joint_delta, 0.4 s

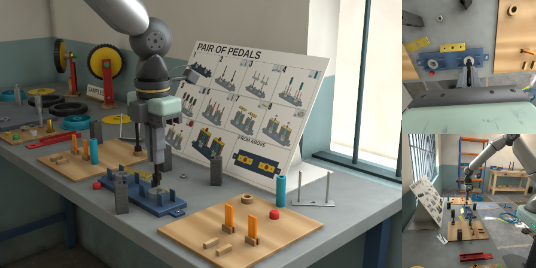R joints 39 36 11 102 -9 43 -24, 487 -271 862, 0 0 -100, 0 -100 0, 7. Torso joints 483. Camera -54 -1015 1196, 63 71 -30, 75 -67 -1

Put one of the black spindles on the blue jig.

R499506499502499493501493
